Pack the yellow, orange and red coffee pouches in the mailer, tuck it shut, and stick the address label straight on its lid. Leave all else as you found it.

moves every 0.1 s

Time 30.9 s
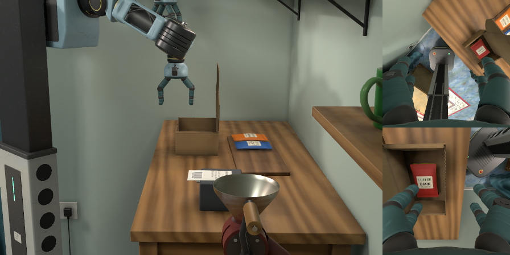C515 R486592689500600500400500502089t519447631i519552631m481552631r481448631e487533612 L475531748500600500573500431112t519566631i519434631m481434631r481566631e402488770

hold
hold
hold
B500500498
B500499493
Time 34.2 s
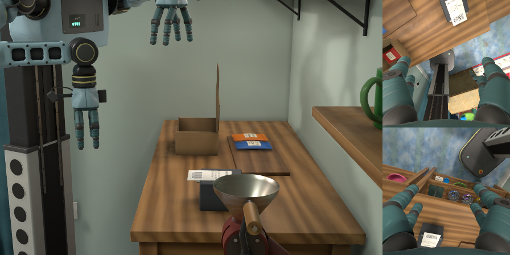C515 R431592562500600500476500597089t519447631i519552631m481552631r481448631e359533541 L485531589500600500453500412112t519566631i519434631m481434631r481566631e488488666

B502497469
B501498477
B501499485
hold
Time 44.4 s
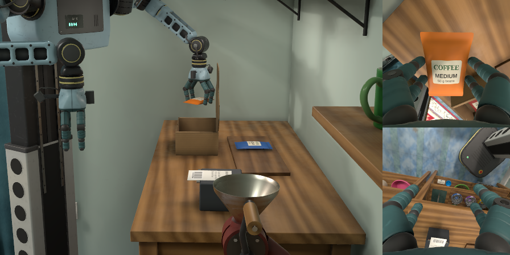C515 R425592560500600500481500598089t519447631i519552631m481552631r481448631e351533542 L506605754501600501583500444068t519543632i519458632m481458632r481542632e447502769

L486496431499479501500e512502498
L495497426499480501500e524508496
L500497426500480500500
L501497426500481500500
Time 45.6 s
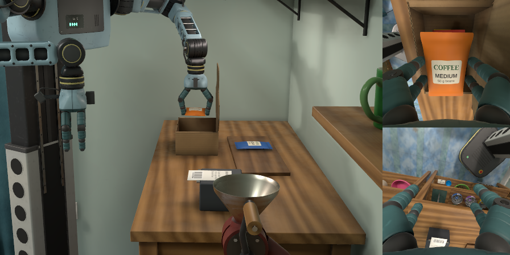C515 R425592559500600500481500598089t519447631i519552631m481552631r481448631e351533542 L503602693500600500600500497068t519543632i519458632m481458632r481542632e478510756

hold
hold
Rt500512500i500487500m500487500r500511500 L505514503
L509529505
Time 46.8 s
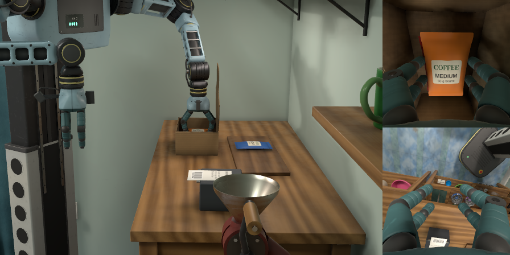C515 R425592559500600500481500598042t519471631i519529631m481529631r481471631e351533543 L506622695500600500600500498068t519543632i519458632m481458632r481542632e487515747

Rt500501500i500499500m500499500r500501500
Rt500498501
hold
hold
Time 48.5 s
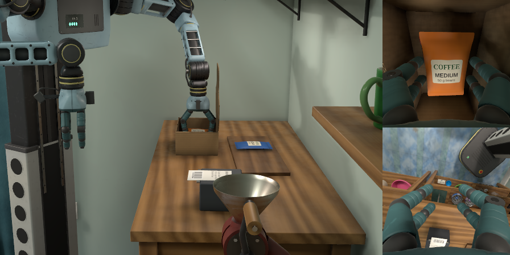C515 R425592559500600500481500598041t519471631i519528631m481528631r481472631e351533542 L506622695500600500600500498076t519547632i519455632m481454632r481546632e487514748

Li500495499
L499500500m500498499
L499492500t500500499
L499477500
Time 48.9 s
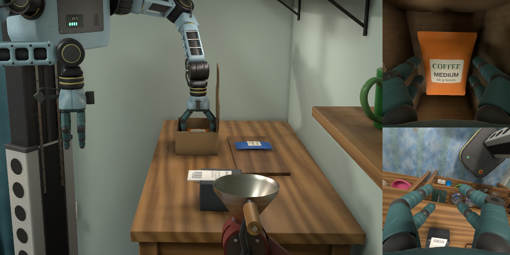C515 R425592559500600500481500598041t519471631i519528631m481528631r481472631e351533542 L505622695500600500600500498085t519551631i519450631m481450631r481550632e487514748

L497462500
L494453501
L490450502
L485448504
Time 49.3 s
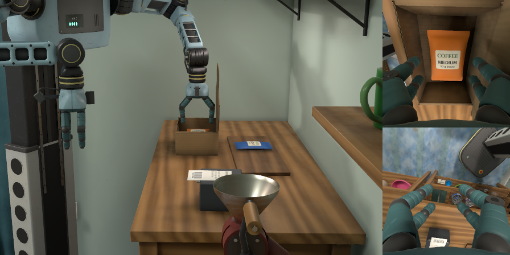C515 R425592559500600500481500598041t519471631i519528631m481528631r481472631e351533542 L504608695501600500600499499084t519550631i519450631m481450631r481551632e480510754

L481449510
L480451518
L483461520e459493521
L489476515e472498513
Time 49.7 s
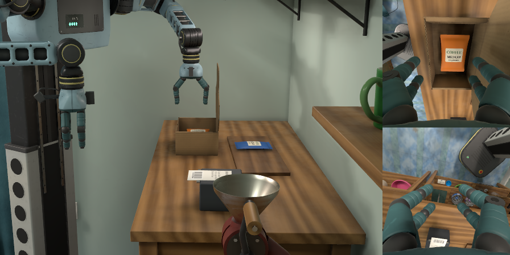C515 R425592559500600500481500598041t519471631i519528631m481528631r481472631e351533543 L499592700501600500600499499084t519550631i519450631m481450631r481551632e467507763

hold
hold
hold
hold
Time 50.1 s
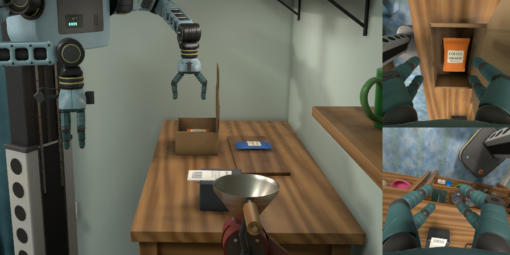C515 R425592559500600500481500598041t519471631i519528631m481528631r481472631e351533543 L498590701500600500600500499084t519550631i519450631m481450631r481551632e464507764

hold
L499499499 B500500501
L500499497500501500500 B499501503
L502499494 B498501505
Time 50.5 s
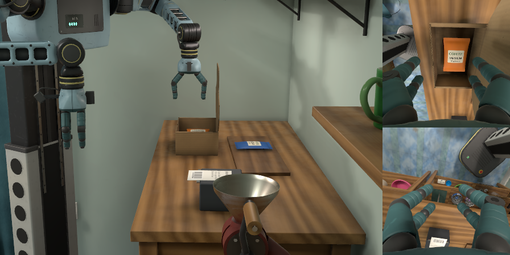C515 R425592559500600500481500598041t519471631i519528631m481528631r481472631e351533542 L498589701500600500600500499084t519550631i519450631m481450631r481551632e464507764

L503500492500502500500 B497502507
L504500489500502500500 B497502508
L504500486500503500500 B496503510
L506500483500503500500 B496504513
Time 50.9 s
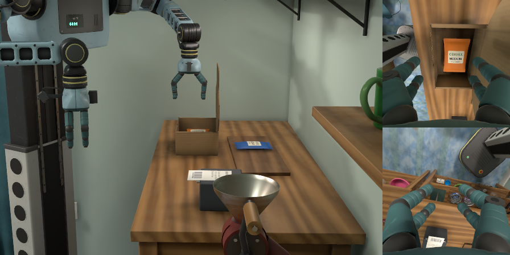C515 R427592562500600500479500598041t519471631i519528631m481528631r481472631e353533543 L497590702500600500600500498084t519550631i519450631m481450631r481551632e465507766

L507499481500503500500 B495504515
L508499479499504500500 B494504516
L508499477499504500500 B494505517
L508499474500505499500 B493506519
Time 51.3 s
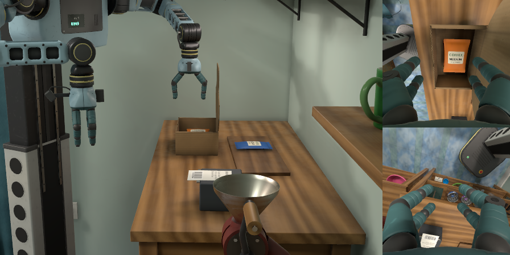C515 R431592566500600500475500597041t519471631i519528631m481528631r481472631e357533544 L497589702500600500600500499084t519550631i519450631m481450631r481551632e467508768

L509500472500505499500 B493506520
L511500470500505500500 B492506522
L511500469499505500500 B492506523
L511499467499505500500 B492506524
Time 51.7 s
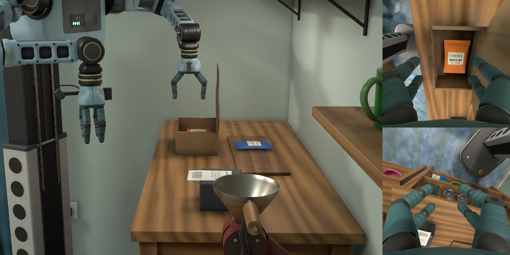C515 R435592572500600500469500595041t519471631i519528631m481528631r481472631e363533546 L497590703500600500600500499084t519550631i519450631m481450631r481551632e469509769

L511499466499506499500 B491506524
L512499465500506499500 B491507525
L512500465500506500500e531498470 B491507525
L512500465500506500500e530500468 B491507526
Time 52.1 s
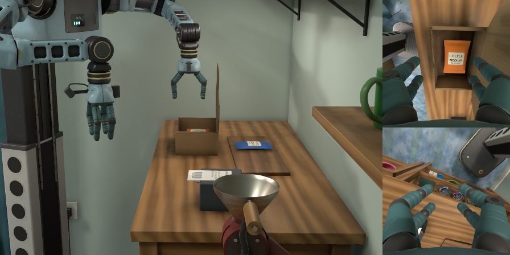C515 R439592580500600500462500593041t519471631i519528631m481528631r481472631e370533548 L497589703500600500600500500084t519550631i519450631m481450631r481551632e470510770

L513500464500506500500e528500469 B491507526
L513499463500506499500e526501469 B491507526
L512499464499506499500 B491507525
L512499465499506499500 B491507525
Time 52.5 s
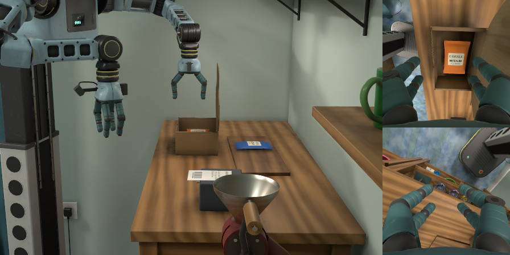C515 R443592588500600500455500589041t519471631i519528631m481528631r481472631e376533552 L497590703500600501600500500084t519550631i519450631m481450631r481551632e470510770

L512499466499506500500 B491507524
L512499466499506500500 B491506524
L512499467500506500500 B492506523
L510499468500506499500 B492506522
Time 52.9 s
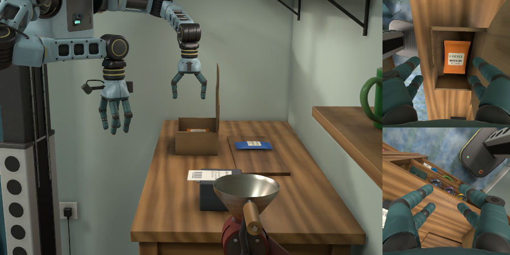C515 R446592596500600500449500586041t519471631i519528631m481528631r481472631e382533555 L497590703499600500600501500084t519550631i519450631m481450631r481551632e468511770

L510499470500505499500 B493506521
L510500473499505499500 B493505520
L509500475499504500500 B494505518
L508500477500504500500 B494504516
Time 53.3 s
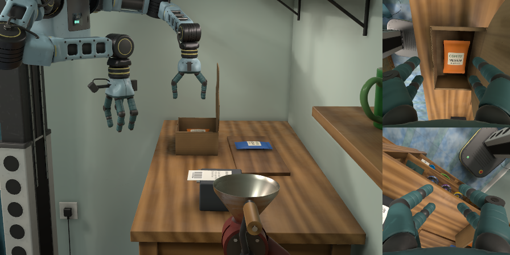C515 R449592602500600500445500583041t519471631i519528631m481528631r481472631e387533558 L498590703500600500600500500084t519550631i519450631m481450631r481551632e465512769

L507499479500504500500 B495504515
L506499481 B495503513
L505499483499503499500 B496503511
L505499487 B497503509
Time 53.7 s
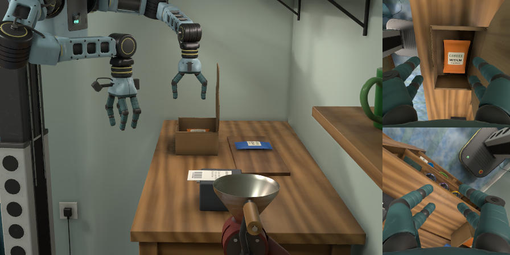C515 R450592607500600500441500581041t519471631i519528631m481528631r481472631e389533560 L498590703499600500600501500084t519550631i519450631m481450631r481551632e463513767

L504499490500502499500 B497503508
L503500493 B498502506
L501500495500501500500 B499501504
hold
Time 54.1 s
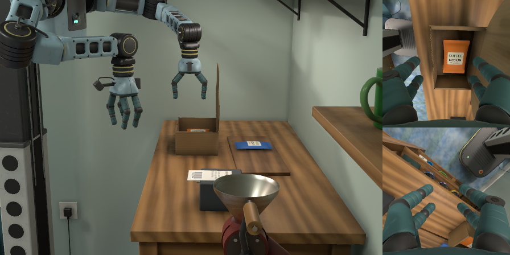C515 R451592609500600500440500580041t519471631i519528631m481528631r481472631e391533561 L498589703500600500600500500084t519550631i519450631m481450631r481551632e462513767

hold
hold
hold
hold
hold
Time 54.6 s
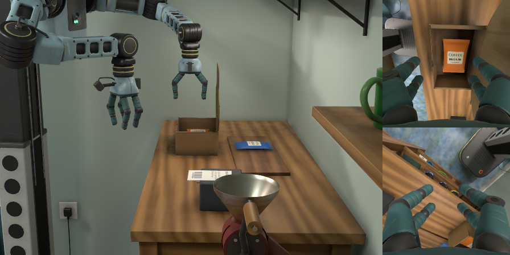C515 R451592609500600500440500580041t519471631i519528631m481528631r481472631e391533561 L498590702500600500600500500084t519550631i519450631m481450631r481551632e462513767

L498499499499501500500
L496498493498503500500e499506500
L493495485495506500500e498513500
L490492478493509499500e497523498
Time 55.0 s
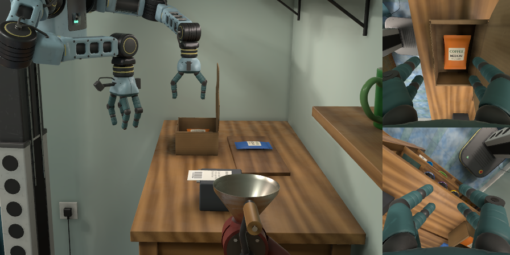C515 R451592609500600500440500580041t519471631i519528631m481528631r481472631e391533561 L497589699500600497600500495084t519550631i519450631m481450631r481551632e462515767

L489488473490511499500e493532500
L490483473488512497500e490537501
L494479477486511496500e485542503
L501475487486509494500e481545504
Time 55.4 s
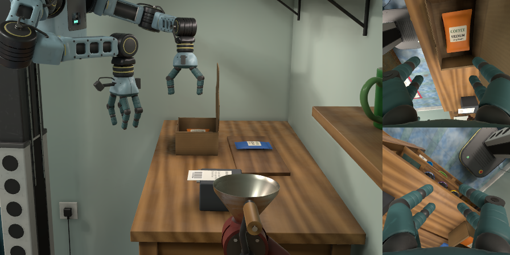C515 R451592609500600500440500580041t519471631i519528631m481528631r481472631e391533561 L494583690501599484598496482084t519550631i519450631m481450631r481551632e459526767

L507474500486506492500e475548506
L514475517488501491500e470548508
L518479535491497490500e466545510
L520485552494493490500e463541511
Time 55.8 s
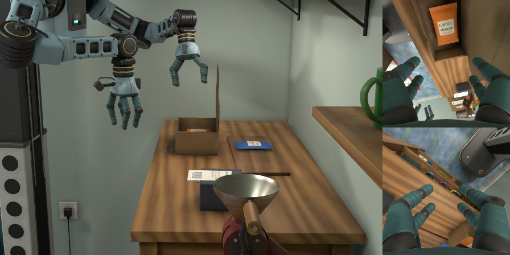C515 R451592609500600500440500580041t519471631i519528631m481528631r481472631e391533561 L499575695510595470597484482084t519550631i519450631m481450631r481551632e450541770

L518491565498489491500e461537511
L514497573501487493500e461532510
L508501574504486495500e464526509
L503504570505487496500e468520508
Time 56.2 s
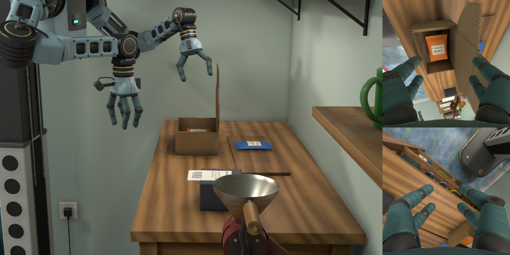C515 R451592609500600500440500580041t519471631i519528631m481528631r481472631e391533561 L504573718522594472597476495084t519550631i519450631m481450631r481551632e437552774

L499504559506489498500e474514507
L498503544505492499500e482509504
L498502526e490505502
L498501512
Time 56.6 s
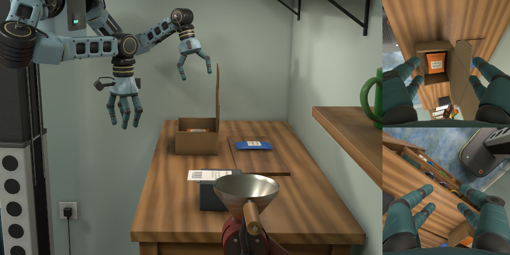C515 R451592609500600500440500580041t519471631i519528631m481528631r481472631e391533561 L504575732525594478597475503084t519550631i519450631m481450631r481551632e430556776

hold
hold
hold
R515494515501492497500 Lt500494500i500505500m500505500r500497499
R531488529501484494500 L499499501501499499500t500487500i500512500m500513500r500490499e501496505
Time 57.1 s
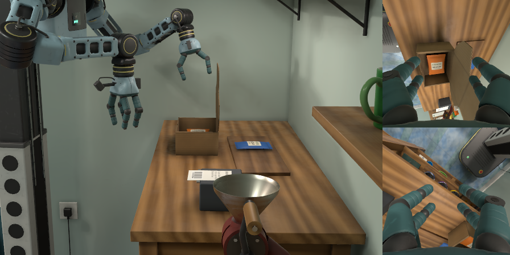C515 R451592610500600500439500579041t519471631i519528631m481528631r481472631e392534562 L504575732525595479597475503083t519550631i519450631m481450631r481550632e429556776

R545483541502477491500 Lt500487500i500513500r500489499
R550482545502475490500 Lt500487500i500512500m500512500r500488500
R550482546502475490500 Lt500488500i500512500m500512500r500488500
R550482546502475489500 Lt500495500i500510500m500506500r500488500
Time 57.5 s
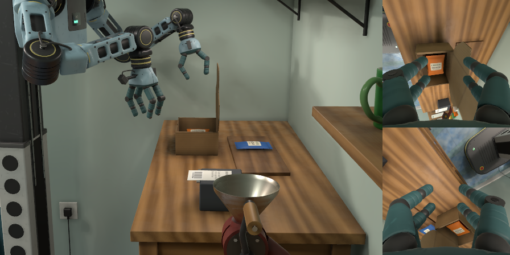C515 R468587623509599503420506560041t519471631i519528631m481528631r481472631e406545571 L504575732526595480597474504053t519533631i519464631m481464631r481538631e429555777

R549481546502475489500 Lt500495500i500505500m500505500r500495500
R549481545502475489500 Li500504500m500504500r500495500
R549482544503475489500 Li500503500
R550482544503475489500 Lt500494499i500509498m500509498r500491498
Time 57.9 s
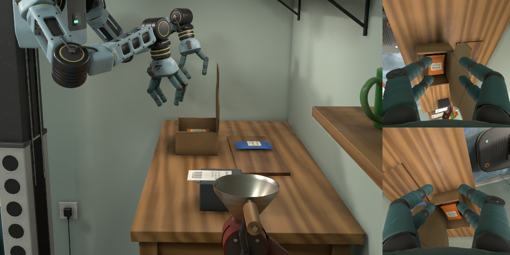C515 R485581638519598510408514535041t519471631i519528631m481528631r481472631e421547582 L504575732526595480597474504042t519529631i519470631m481470631r481531631e429555777

R550482544503475489500 Lt500499500i500503500m500502500r500498500
R547482542503476490500 Lt500501500i500499500
R533487530502483492500 Li500497501
R517493516
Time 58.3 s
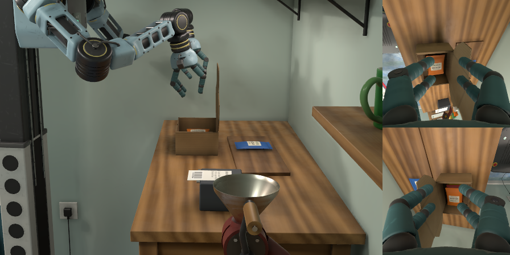C515 R501575652525595518403523510041t519471631i519528631m481528631r481472631e433545592 L504575733526595480597474504039t519528631i519473631m481472631r481528631e429555777

hold
hold
hold
R499500499
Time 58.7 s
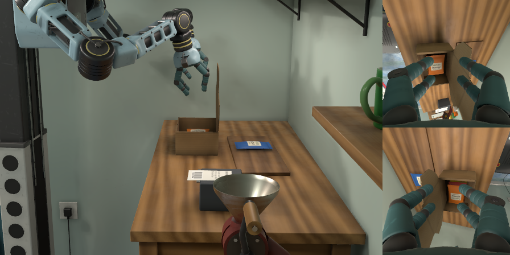C515 R502575654527594519404526508041t519471631i519528631m481528631r481472631e434545593 L504575732526595480597474503041t519529631i519472631m481472631r481528631e429555777

hold
R502500501t500506500i500495500m500495500r500505500 L502500499t500496500i500505500m500505500r500495500
R516500503 L516500496
R533500506499500500500t500506500r500505500 L533500492t500496500i500505500
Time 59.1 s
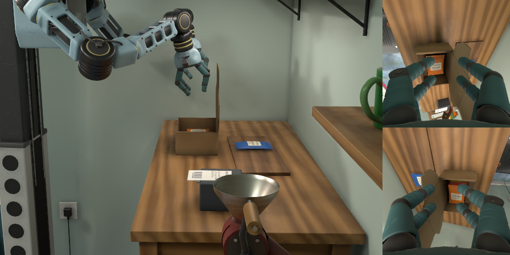C515 R503575654527594519404526508034t519475631i519525631m481525631r481475631e435544593 L505575732526595480597474503035t519526631i519475631m481475631r481525631e430555777

R546501509t500506500i500495500m500495500r500505500 L547500490501500500500t500496500i500505500m500505500r500495500
R550504511498500500500t500506500i500495500m500495500r500505500 L550503489502501499500t500496500i500505500m500505500r500495500
R538514511497500500500t500506500r500505500 L538513489503501499500t500496500i500505500m500505500
R522524510496500499500t500506500i500495500m500495500r500505500 L522524490504500499500t500496500i500505500m500505500r500495500
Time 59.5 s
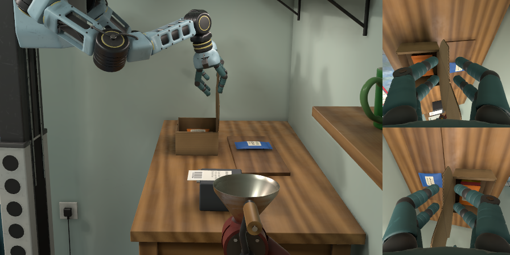C515 R519577657525595518403524507022t519482631i519520631m481520631r481480631e443539604 L521576729525595482597475502025t519522631i519480631m481480631r481520631e442551769

R507532509496500499500t500506500i500495500m500496500r500505500 L507532490504500499500t500496500i500505500m500505500r500495500
R500533507496500499500t500506499m500496500r500505500 L500533491504500499500t500496500i500505500m500505500
R498525504497500499500t500506499i500495500m500496500r500505500 L498524494503500499500t500496500i500505500m500505500r500495500
Rt500506500i500495500m500496500r500505500 L499514497t500496500i500505500m500505500r500495500
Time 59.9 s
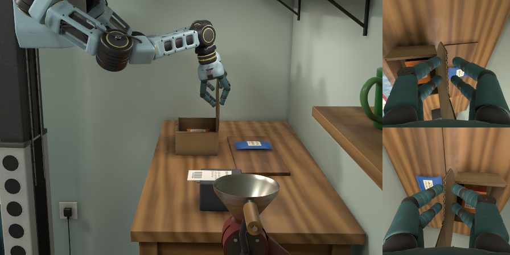C515 R521587660526596513403525506010t519489631i519515631m481516631r481485631e444541609 L523587726525596486597475501015t519517631i519485631m481486631r481516631e442552767

Rm500496500r500505500 Lt500496500i500505500m500505500
Rt500504500i500495500m500496500r500505500 Lt500496500i500505500m500505500r500495500
Rt500504500i500495500m500496500r500505500 Lt500496500i500505500m500505500r500495500
R498499500500501500500t500501500m500496500r500505500 L498498499500499500500t500496500i500505500m500499500
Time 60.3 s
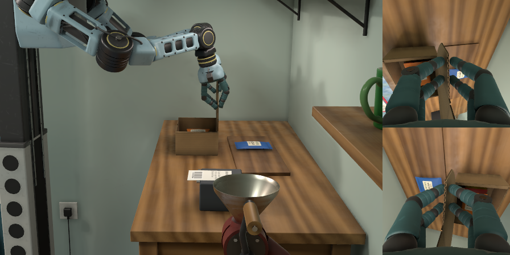C515 R521588660526596513403525506001t519493631i519511631m481511631r481491631e444541609 L523588726526596486597474501005t519512631i519490631m481490631r481510631e441553766

R497499500500507504500i500501500m500501500r500505500 L497498499500493504500t500496500i500505500r500495500
R496499501501513508500t500505497i500494497m500495498r500505497 L496498499499487508500t500496501i500502500m500498500r500501500
R494499501502518511500t500510495i500487494m500489495r500511494 L495499498499482511500t500501500i500502499m500502500r500499500e512493492
R494499501502520512500t500513493i500481491m500482491r500514492 L494499498498480512500t500496498i500509496m500509497r500493497e513489495
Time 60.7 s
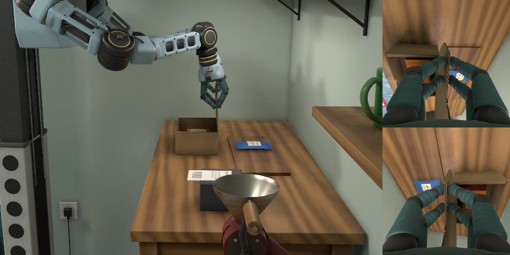C515 R520588660521597511403519517000t519494631i519509631m481510631r481495630e445540611 L522588726520597488597481512001t519510632i519492632m481489631r481509631e443552765

R493499502503521513500t500512494 L493499498497480512500t500492495i500515492m500515493r500486493e513488497
R493498502504521513500i500484492 L493499498496480512500t500488494i500517491m500518491r500483491e512489495
R493499503505520512500r500512494 L494499498496480512500i500515492m500516492e511491495
R493499502505520511500 L494499497495479512500r500486492e511491496
